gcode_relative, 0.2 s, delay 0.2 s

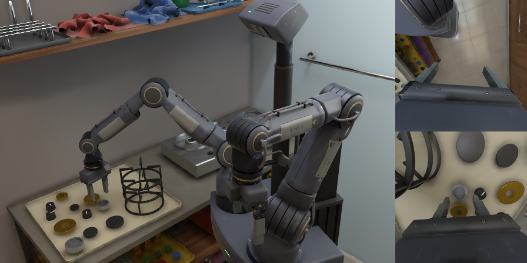R 531 -398 879, 0 0 -100, 83 56 0, 56. L 218 306 1168, 0 0 -100, 0 100 0, 110. Base. Camera 531 1015 1781, -25 -86 -44, -95 30 -5

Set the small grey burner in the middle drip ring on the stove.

T1 G91 G1 X-0.5 Y-0.2 Z-1.1
